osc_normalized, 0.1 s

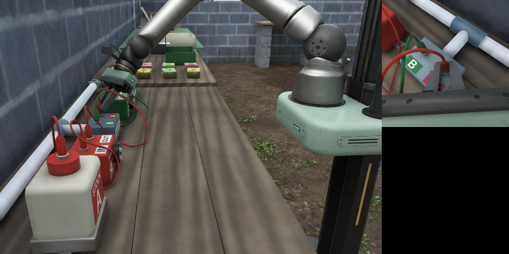R 686 -42 90, 50 49 -71, 70 -71 0, 13. Base. Camera 507 926 397, -9 -93 -37, -100 9 0

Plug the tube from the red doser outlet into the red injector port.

[-0.005, 0.002, -0.031, -0.016, 0.018, 0.000, 1.00, 0.000, 0.000, 0.000]
